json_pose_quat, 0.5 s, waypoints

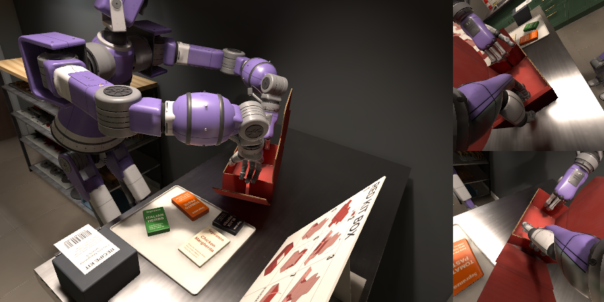R 578 -96 72, 0 -31 -95, -11 95 -31, 0, tips 64 95 80, 23 80 105, 4 84 111, -13 78 106. L 537 159 56, -3 22 -97, -17 96 23, 18, tips 16 -36 123, 23 -69 125, 6 -70 125, -10 -40 63. Base. Camera 818 -703 558, -37 78 -50, 89 46 5
{"right": {"position": [0.578, -0.096, 0.072], "rotation": [0.010, 0.056, -0.986, 0.156], "gripper": 0.000, "thumb": [0.064, 0.095, 0.080], "index": [0.023, 0.080, 0.105], "middle": [0.004, 0.084, 0.111], "ring": [-0.013, 0.078, 0.106]}, "left": {"position": [0.537, 0.159, 0.056], "rotation": [0.007, 0.086, -0.990, -0.114], "gripper": 0.018, "thumb": [0.016, -0.036, 0.123], "index": [0.023, -0.069, 0.125], "middle": [0.006, -0.070, 0.125], "ring": [-0.010, -0.040, 0.063]}, "base": [0.000, 0.000, 0.000]}

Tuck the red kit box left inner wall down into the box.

{"right": {"position": [0.577, -0.101, 0.060], "rotation": [0.017, 0.056, -0.983, 0.175], "thumb": [0.065, 0.096, 0.079], "index": [0.025, 0.082, 0.107], "ring": [-0.015, 0.081, 0.108]}, "left": {"position": [0.538, 0.159, 0.055], "rotation": [0.008, 0.085, -0.990, -0.114], "gripper": 0.012, "thumb": [0.016, -0.039, 0.122], "index": [0.023, -0.066, 0.125], "middle": [0.006, -0.067, 0.124], "ring": [-0.010, -0.041, 0.063]}}
